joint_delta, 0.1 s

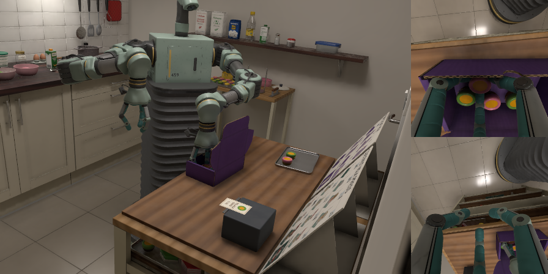R joints 80 52 -69 112 137 -132 17, 458 -272 991, 0 0 -100, 0 100 0, 42, tips 0 -29 147, 25 14 147, -25 15 147. L joints 81 1 -93 63 112 -102 69, 569 -31 858, 4 4 -100, -90 43 -1, 35, tips 0 26 145, 22 -12 146, -22 -12 146. Torso joints 367. Base. Camera 1695 -468 1454, -87 33 -37, 32 94 8

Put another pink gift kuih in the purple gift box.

Rt500500500i500500500m500500500 L501501500501501499500485t500496499i496503499m504503499 B500500500
